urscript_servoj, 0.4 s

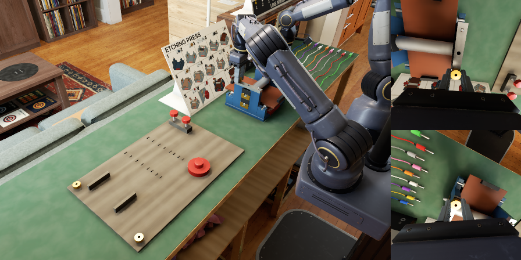R joints -38 27 -38 101 -4 58 156, 448 -195 149, 0 0 -100, -48 88 0, 23. L joints -14 55 30 65 -42 80 -129, 539 -25 149, 0 0 -100, -5 100 0, 22. Torso joints 530. Base. Camera -19 932 773, 49 -60 -64, -77 -64 1
servoj([-0.6621, 0.4704, -0.6715, 1.7603, -0.0778, 1.0203, 2.7238]) # right
rq_move(201) # right
servoj([-0.2437, 0.9662, 0.5237, 1.1359, -0.7259, 1.4029, -2.2546]) # left
rq_move(204) # left
set_torso([0.530])
set_base([0.000, 0.000, 0.0000])

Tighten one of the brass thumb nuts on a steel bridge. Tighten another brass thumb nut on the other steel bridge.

servoj([-0.6614, 0.4718, -0.6693, 1.7610, -0.0767, 1.0190, 2.7195]) # right
rq_move(165) # right
servoj([-0.2434, 0.9655, 0.5233, 1.1394, -0.7254, 1.4022, -2.2524]) # left
rq_move(169) # left
set_base([0.000, 0.000, 0.0001])
